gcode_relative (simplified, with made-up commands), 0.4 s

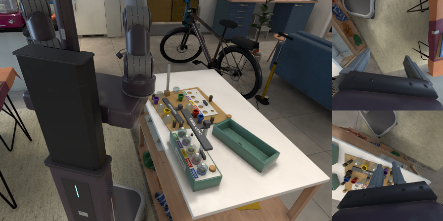R 344 -71 240, -2 -1 -100, 40 92 -1, 27. L 337 463 295, 0 0 -100, 0 100 0, 94. Base. Camera -691 -436 803, 80 14 -58, 21 -97 6

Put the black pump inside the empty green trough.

T1 G91 G1 X-6.2 Y-87.5 Z1.5 A-2.0 B0.7 C-30.0 S26.9
